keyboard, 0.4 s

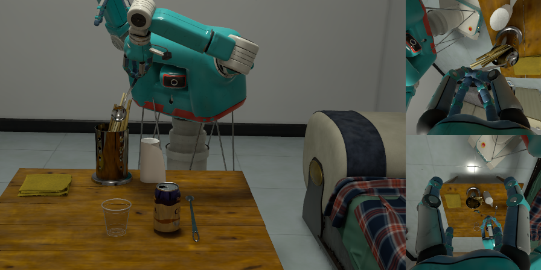R -265 155 1780, 0 100 0, 76 0 -65, 126, tips 0 -73 123, 72 0 123, 0 72 123, -72 0 123. L -182 292 1642, -11 86 50, 39 50 -77, 4, tips 0 7 121, 11 0 124, 0 -11 124, -8 0 122. Camera 1185, 1 28 96, 100 -4 0

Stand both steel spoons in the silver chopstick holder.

L> a56 r13 w13 i5 q20 l9 x4
